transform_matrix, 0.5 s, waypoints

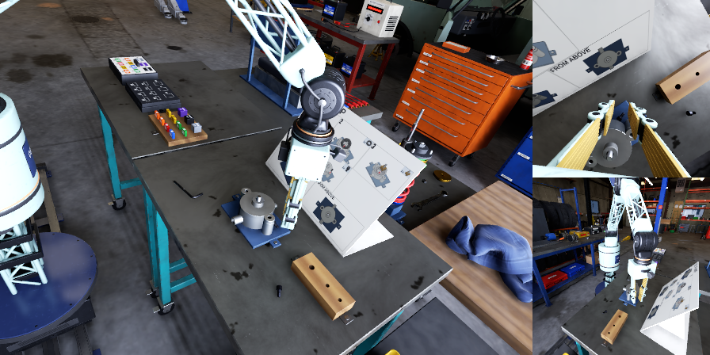R 664 -669 56, 0 0 -100, -68 -74 0, 35. Base. Camera 197 -1081 631, 53 60 -61, 81 -56 16
matrix: 0.735 -0.678 -0.001 0.664 -0.678 -0.735 0.000 -0.669 -0.001 0.001 -1.000 0.056; gripper: 0.035
base: 0.000 0.000 0.000

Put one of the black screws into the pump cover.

matrix: 0.735 -0.678 -0.001 0.654 -0.678 -0.735 0.000 -0.661 -0.001 0.001 -1.000 0.033
